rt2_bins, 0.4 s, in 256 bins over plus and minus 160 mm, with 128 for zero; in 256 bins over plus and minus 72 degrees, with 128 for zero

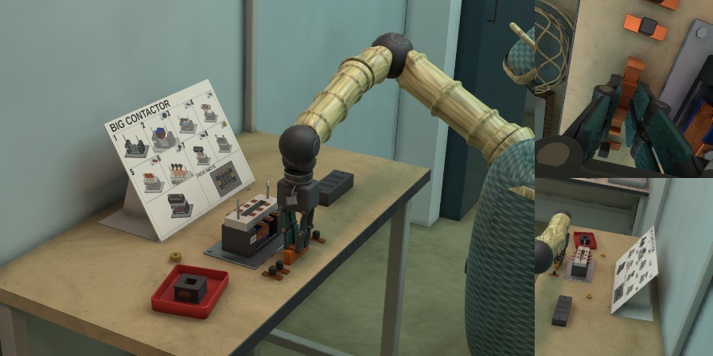R 565 110 42, -1 0 -100, 100 -7 -1, 16. Camera -101 1670 937, 39 -83 -40, -90 -44 1

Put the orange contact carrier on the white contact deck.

0 130 128 140 128 128 128 240
